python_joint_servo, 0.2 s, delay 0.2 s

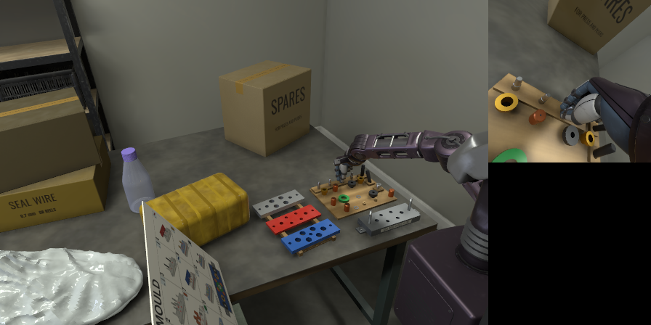R joints 101 16 -124 60 84 -44 55, 685 -88 31, 0 0 -100, 100 -2 0, 1, tips 13 32 105, 21 44 105, 5 47 106, -8 34 52, -17 33 47. Torso joints 481. Base. Camera -256 405 741, 84 -14 -52, -20 -98 -7
arm.servo_j([1.770, 0.283, -2.157, 1.053, 1.470, -0.771, 0.968])
arm.gripper.move(0.001)
arm.move_thumb(0.013, 0.032, 0.105)
arm.move_index(0.021, 0.044, 0.105)
arm.move_middle(0.005, 0.047, 0.106)
arm.move_ring(-0.008, 0.034, 0.052)
arm.move_little(-0.017, 0.033, 0.047)
torso.move(0.481)
base.move(0.000, 0.000, 0.000)

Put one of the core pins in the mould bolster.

arm.servo_j([1.831, 0.336, -2.156, 1.167, 1.444, -0.792, 1.011])
arm.gripper.move(0.000)
arm.move_thumb(0.014, 0.041, 0.102)
arm.move_index(0.019, 0.040, 0.104)
arm.move_middle(0.005, 0.042, 0.104)
arm.move_ring(-0.008, 0.034, 0.050)
arm.move_little(-0.017, 0.034, 0.045)
